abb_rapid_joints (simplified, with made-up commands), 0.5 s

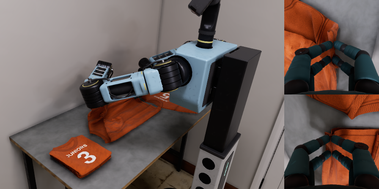R joints 72 42 -96 103 -120 70 68, 486 -143 50, 23 1 -97, -97 0 -23, 0, tips 18 -10 129, 19 6 128, -19 8 128, -19 -8 128. L joints 65 37 -77 95 -119 86 49, 514 148 88, 15 3 -99, 98 -13 14, 0, tips 19 11 128, 19 -5 127, -19 -7 128, -19 8 128. Torso joints 730. Base. Camera -328 938 747, 52 -73 -45, -79 -61 8
T_ROB_R: MoveAbsJ [72.0,41.8,-95.6,103.4,-120.3,70.5,67.9], v10, fine, tool0;
T_ROB_R: g_MoveTo 0.0;
T_ROB_R: Set_thumb [18.5,-10.1,128.7];
T_ROB_R: Set_index [18.6,6.1,127.5];
T_ROB_R: Set_middle [-18.6,7.9,128.2];
T_ROB_R: Set_ring [-18.6,-8.2,128.2];
T_ROB_L: MoveAbsJ [64.6,36.8,-77.1,94.9,-118.6,85.7,49.0], v10, fine, tool0;
T_ROB_L: g_MoveTo 0.0;
T_ROB_L: Set_thumb [18.6,10.5,128.3];
T_ROB_L: Set_index [18.6,-5.0,126.7];
T_ROB_L: Set_middle [-18.6,-7.4,127.8];
T_ROB_L: Set_ring [-18.6,7.7,128.0];
Set_torso [730.1];
Set_base [0.0,0.0,0.0];

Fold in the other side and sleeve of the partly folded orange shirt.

T_ROB_R: MoveAbsJ [71.0,44.8,-97.2,111.2,-129.5,70.4,75.1], v80, fine, tool0;
T_ROB_R: Set_thumb [18.4,13.9,114.7];
T_ROB_R: Set_index [18.6,-25.7,103.6];
T_ROB_R: Set_middle [-18.6,-25.1,103.3];
T_ROB_R: Set_ring [-18.6,24.7,104.1];
T_ROB_L: MoveAbsJ [61.3,41.7,-77.9,111.6,-126.9,90.2,73.2], v150, fine, tool0;
T_ROB_L: Set_thumb [18.7,-12.3,115.3];
T_ROB_L: Set_index [18.6,24.0,104.7];
T_ROB_L: Set_middle [-18.6,24.6,103.7];
T_ROB_L: Set_ring [-18.6,-25.0,103.8];
